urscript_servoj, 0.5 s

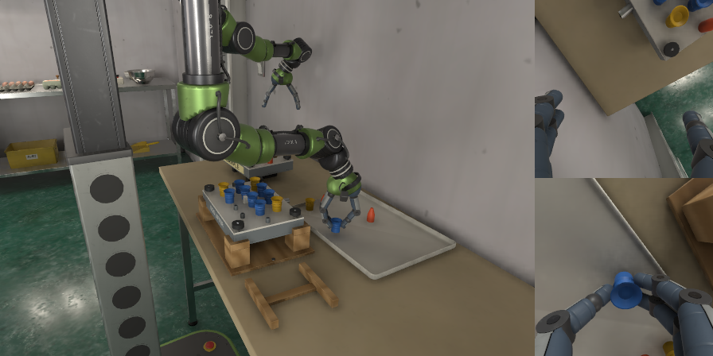R joints -10 -9 91 -29 -58 -125, 438 -198 45, -6 5 -100, -82 57 8, 19, tips 0 -19 146, 12 19 146, -12 16 147. L joints 16 48 40 -35 -110 -62, 648 449 240, 0 0 -100, -77 64 1, 126, tips 0 75 145, 12 -74 147, -12 -74 147. Torso joints 843. Base. Camera -156 -851 535, 45 80 -38, 87 -49 1
servoj([-0.1666, -0.1492, 1.5813, -0.4980, -1.0151, -2.1849]) # right
rq_move(217) # right
set_thumb([0.000, -0.019, 0.146]) # right
set_index([0.012, 0.019, 0.146]) # right
set_middle([-0.012, 0.016, 0.147]) # right
servoj([0.2852, 0.8385, 0.7041, -0.6083, -1.9120, -1.0804]) # left
rq_move(0) # left
set_thumb([0.000, 0.075, 0.145]) # left
set_index([0.012, -0.074, 0.147]) # left
set_middle([-0.012, -0.074, 0.147]) # left
set_torso([0.843])
set_base([0.000, 0.000, 0.0000])

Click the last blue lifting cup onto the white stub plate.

servoj([-0.3222, -0.3234, 2.0782, -0.5000, -1.3758, -2.1926]) # right
rq_move(255) # right
set_thumb([0.000, 0.015, 0.127]) # right
set_index([0.012, -0.008, 0.135]) # right
set_middle([-0.012, -0.009, 0.135]) # right
servoj([0.2853, 0.8366, 0.7085, -0.6088, -1.9137, -1.0817]) # left
set_base([0.000, 0.000, 0.0002])
